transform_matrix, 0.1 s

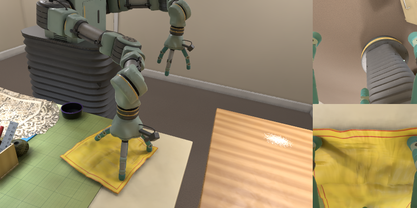R 518 -539 764, 0 -1 -100, -68 -73 0, 142, tips 0 -81 146, 70 40 147, -95 55 130. L 521 -34 877, 0 0 -100, 0 -100 0, 142, tips 0 82 147, 71 -41 147, -71 -41 147. Camera 719 -1047 1273, -21 84 -50, 95 30 10
right matrix: 0.731 -0.682 0.003 0.518 -0.682 -0.731 -0.006 -0.539 0.006 0.002 -1.000 0.764; gripper: 0.142; thumb: 0.000 -0.081 0.146; index: 0.070 0.040 0.147; middle: -0.095 0.055 0.130
left matrix: 1.000 0.002 -0.002 0.521 0.002 -1.000 0.001 -0.034 -0.002 -0.001 -1.000 0.877; gripper: 0.142; thumb: 0.000 0.082 0.147; index: 0.071 -0.041 0.147; middle: -0.071 -0.041 0.147

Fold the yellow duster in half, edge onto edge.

right matrix: 0.760 -0.650 0.002 0.522 -0.650 -0.760 0.000 -0.544 0.002 -0.002 -1.000 0.780; thumb: 0.000 -0.082 0.146; index: 0.071 0.041 0.147; middle: -0.095 0.055 0.129
